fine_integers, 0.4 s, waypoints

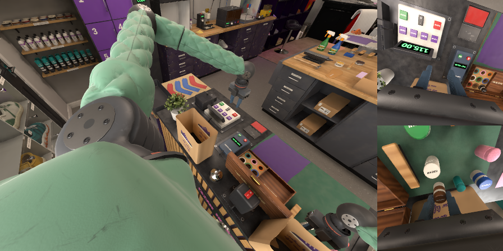R 513 -200 954, -34 1 -94, -3 -100 0, 29. L 703 430 1133, 0 0 -100, 0 -100 0, 40. Base. Head 55 50. Camera 109 65 1693, 36 53 -77, 82 -57 -1
51301,-20000,95395,-30888,459,5461,2895,70295,42981,113254,31402,8,-60,3989,0,0,0,9592,8722

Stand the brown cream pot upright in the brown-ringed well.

51453,-17126,101804,-30887,453,5452,2617,70202,42929,113330,31400,10,-57,3989,5,10,10,9596,8719
